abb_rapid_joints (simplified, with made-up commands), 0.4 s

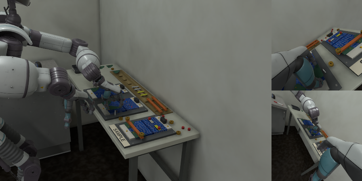R joints 97 132 -86 134 120 -46 -47, 297 -532 195, 0 0 -100, 83 56 0, 119, tips 21 -14 152, 30 130 154, 6 130 155. L joints 96 8 -94 108 32 -90 94, 583 -244 48, 2 -5 -100, -99 13 -2, 36, tips 21 -19 154, 21 -97 154, 8 -54 91. Torso joints 464. Base. Camera 49 -1585 824, 41 81 -42, 90 -44 2
T_ROB_R: MoveAbsJ [96.5,132.4,-85.7,133.6,120.0,-45.8,-47.2], v10, fine, tool0;
T_ROB_R: g_MoveTo 119.0;
T_ROB_R: Set_thumb [21.3,-13.6,151.9];
T_ROB_R: Set_index [29.9,129.6,153.6];
T_ROB_R: Set_middle [5.8,130.3,154.5];
T_ROB_L: MoveAbsJ [95.9,8.1,-93.6,108.4,32.0,-90.0,94.4], v10, fine, tool0;
T_ROB_L: g_MoveTo 36.1;
T_ROB_L: Set_thumb [21.4,-19.0,153.5];
T_ROB_L: Set_index [21.3,-96.7,154.4];
T_ROB_L: Set_middle [8.4,-54.2,90.5];
Set_torso [463.7];
Set_base [0.0,0.0,0.0];

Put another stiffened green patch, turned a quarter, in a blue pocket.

T_ROB_R: MoveAbsJ [96.6,132.4,-85.8,133.5,120.0,-45.8,-47.3], v10, fine, tool0;
T_ROB_R: Set_thumb [21.2,-13.5,151.9];
T_ROB_R: Set_index [30.0,129.5,153.6];
T_ROB_R: Set_middle [5.7,130.2,154.5];
T_ROB_L: MoveAbsJ [95.8,8.2,-94.5,108.0,31.5,-89.2,94.8], v20, fine, tool0;
T_ROB_L: g_MoveTo 35.2;
T_ROB_L: Set_thumb [21.5,-19.9,153.5];
T_ROB_L: Set_index [21.4,-96.3,154.4];
T_ROB_L: Set_middle [8.3,-54.2,91.0];
Set_base [-0.1,0.0,0.0];
